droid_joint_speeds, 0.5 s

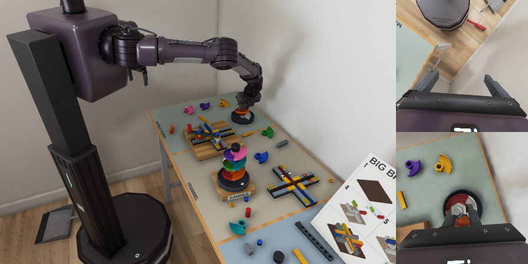R joints 83 48 -123 57 -28 29 -113, 628 -369 69, 30 35 -88, 75 -66 0, 28. L joints 92 47 -111 102 -71 -2 145, 460 219 132, 0 0 -100, 0 100 0, 110. Torso joints 789. Base. Camera -476 -886 797, 65 48 -59, 58 -81 -2

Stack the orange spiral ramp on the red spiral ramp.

[-0.02, -0.02, 0.00, -0.03, 0.01, 0.01, 0.00, 0.64, 0.00, 0.00, 0.00, 0.00, 0.00, 0.00, 0.00, 0.00, 0.000, 0.000, 0.000, 0.000]
